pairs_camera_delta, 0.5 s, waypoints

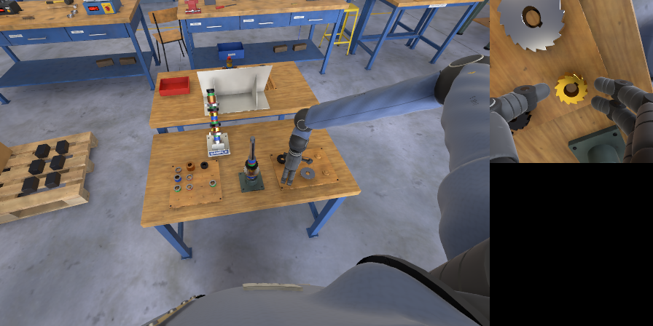R 227 60 1080, 0 60 80, -36 75 -56, 61, tips 0 -42 169, 15 41 169, -15 41 170. Base. Head -11 52. Camera 931, 0 -61 -79

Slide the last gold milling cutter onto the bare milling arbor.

position x=+1 y=+9 z=+11 rotation rx=+0.3 ry=+0.1 rz=+0.1 grip=-14 thumb thumb_x=+0 thumb_y=+8 thumb_z=-2 index index_x=+0 index_y=-8 index_z=-2 middle middle_x=+0 middle_y=-8 middle_z=-2 | base forward=+0 left=+0 turn_left=+0.0
